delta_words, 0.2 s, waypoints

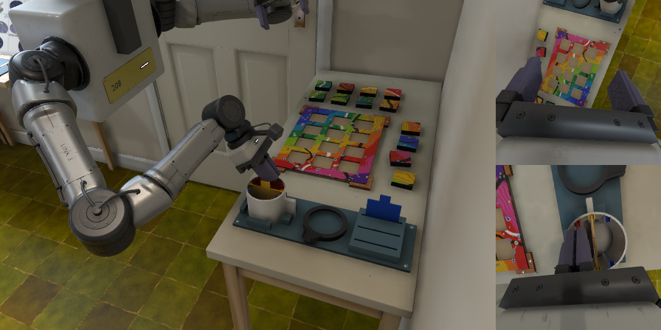R 5 592 706, 54 81 -23, -40 0 -92, 2. L 61 332 989, 16 74 -66, -92 36 18, 94. Base. Camera 697, -5 62 78, 100 8 0

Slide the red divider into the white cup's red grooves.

R down 3 tipaway 0 open 11 L right 0 B500500500
